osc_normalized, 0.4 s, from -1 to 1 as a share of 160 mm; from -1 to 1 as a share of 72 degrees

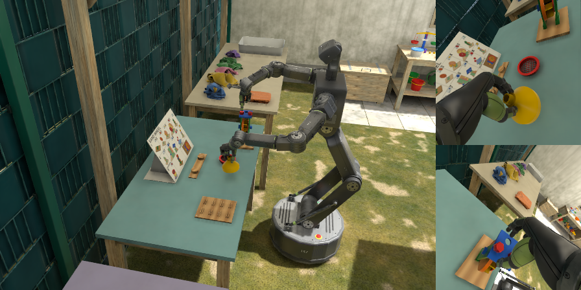R 536 -34 269, 0 0 -100, 17 -99 0, 65, tips 14 6 126, 24 91 125, 7 83 126, -10 40 75, -21 38 63. L 525 392 131, 0 0 -100, -71 70 0, 28, tips 16 -24 124, 24 -67 126, 7 -66 126, -10 -43 57, -22 -42 52. Base. Camera 208 2113 1282, 19 -83 -52, -97 -23 2

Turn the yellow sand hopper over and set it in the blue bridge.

[0.000, 0.000, 0.000, 0.000, 0.000, 0.000, -1.00, 0.002, -0.135, -0.084, -0.014, 0.131, -0.075, -0.015, 0.178, -0.082, -0.008, 0.478, 0.069, -0.065, 0.491, 0.074, 0.000, 0.000, 0.000, 0.000, 0.000, 0.000, 0.73, 0.000, 0.000, 0.000, 0.000, 0.000, 0.000, 0.000, 0.000, 0.000, 0.000, 0.000, 0.000, 0.000, 0.000, 0.000, 0.000, 0.000, 0.000]
